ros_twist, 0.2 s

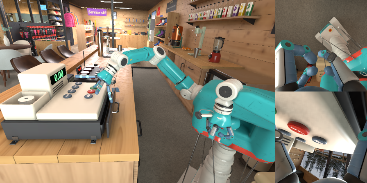R 567 -564 126, 68 -16 -71, 47 85 26, 126, tips 0 -105 99, 103 0 101, 0 104 100, -104 0 100. L 351 -41 34, 0 0 -100, 0 -100 0, 6, tips 0 0 123, 19 0 91, 0 -19 91, -19 0 91. Camera 914 17 432, -70 -59 -41, -66 75 5

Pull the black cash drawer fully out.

right_twist: {linear: {x: -0.010, y: 0.024, z: -0.002}, angular: {x: 0.00, y: 0.08, z: 0.13}}
right_gripper: {position: 0.126}
right_thumb: {thumb_x: 0.000, thumb_y: 0.000, thumb_z: 0.000}
right_index: {index_x: 0.005, index_y: 0.000, index_z: -0.006}
right_middle: {middle_x: 0.000, middle_y: 0.000, middle_z: 0.000}
right_ring: {ring_x: 0.000, ring_y: 0.000, ring_z: 0.000}
left_twist: {linear: {x: 0.000, y: 0.000, z: 0.000}, angular: {x: 0.00, y: 0.00, z: 0.00}}
left_gripper: {position: 0.006}
left_thumb: {thumb_x: 0.000, thumb_y: 0.000, thumb_z: 0.000}
left_index: {index_x: 0.000, index_y: 0.000, index_z: 0.000}
left_middle: {middle_x: 0.000, middle_y: 0.000, middle_z: 0.000}
left_ring: {ring_x: 0.000, ring_y: 0.000, ring_z: 0.000}
